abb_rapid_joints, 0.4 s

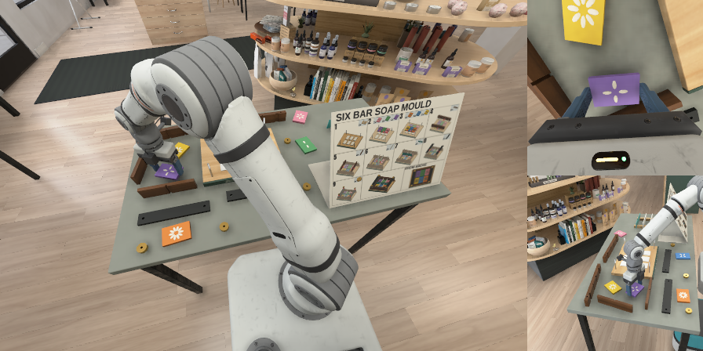R joints -43 33 93 0 54 64, 480 389 860, 0 0 -100, -37 -93 0, 80. Torso joints 380. Base. Camera -4 137 1403, 59 -11 -80, -18 -98 0
MoveAbsJ [-42.8,32.5,92.8,0.1,54.4,64.3], vmax, fine, tool0;
g_MoveTo 80.0;
Set_torso [380.0];
Set_base [0.0,0.0,0.0];

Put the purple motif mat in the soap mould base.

MoveAbsJ [-39.8,27.0,93.0,0.0,59.7,71.0], vmax, fine, tool0;
g_MoveTo 70.2;
